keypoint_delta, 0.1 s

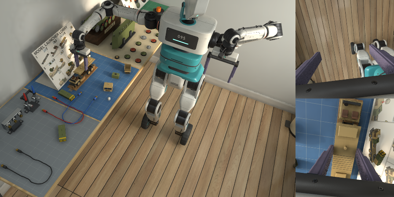R -344 1311 1461, 0 100 0, -91 0 41, 57. L 469 1007 1120, 0 100 0, -91 0 41, 128. Base. Camera 2191, 6 74 67, 100 -9 0

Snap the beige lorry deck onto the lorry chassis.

R501521500490499504507499496 L500500500 B500500500
